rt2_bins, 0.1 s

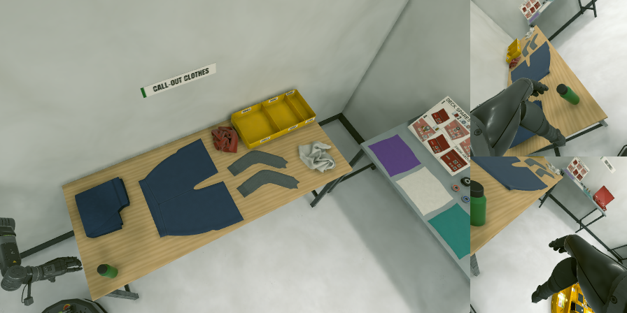R 450 -152 218, 0 0 -100, 100 0 0, 96, tips 15 -12 123, 21 106 124, 4 106 125, -13 107 122, -28 104 102. L 447 135 289, 0 0 -100, -100 0 0, 96, tips 15 12 123, 21 -106 124, 4 -106 125, -13 -107 122, -28 -104 102. Base. Camera 994 -332 1736, 25 39 -88, 88 -48 4

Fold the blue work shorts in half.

0 128 128 128 128 128 128 0 128 128 128 128 128 128 128 128 128 128 128 128 128 128 128 128 128 128 128 128 128 0 128 128 128 128 128 128 128 128 128 128 128 128 128 128 128 142 107 131
